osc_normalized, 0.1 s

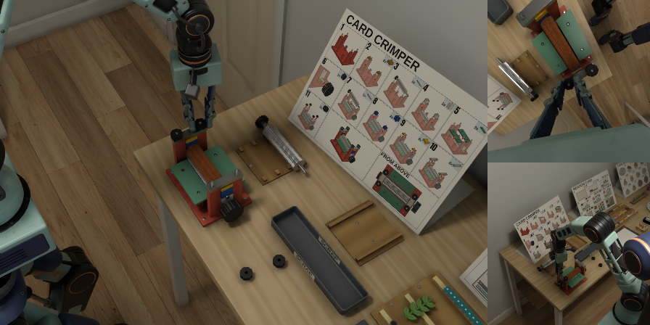R 479 16 141, 1 1 -100, -94 34 0, 23. Base. Camera 63 -766 1104, 35 51 -78, 83 -56 1

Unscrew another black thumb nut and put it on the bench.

[0.000, 0.000, 0.003, -0.003, 0.000, 0.343, 0.99, 0.000, 0.000, 0.000]
